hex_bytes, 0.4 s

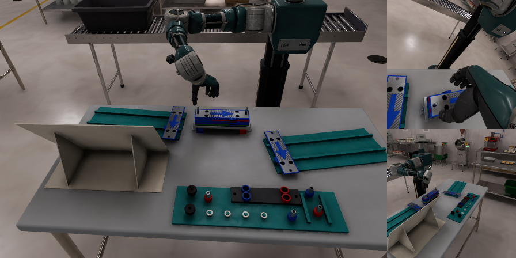R 11 593 867, -9 99 7, 65 1 76, 67, tips 15 6 125, 21 87 125, 4 87 125, -12 88 122, -27 89 109. Base. Camera 751, -2 66 75, 100 4 0

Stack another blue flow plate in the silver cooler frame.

96E70A823799807BB04DA800800800800800800800800800800800800800800800800800800
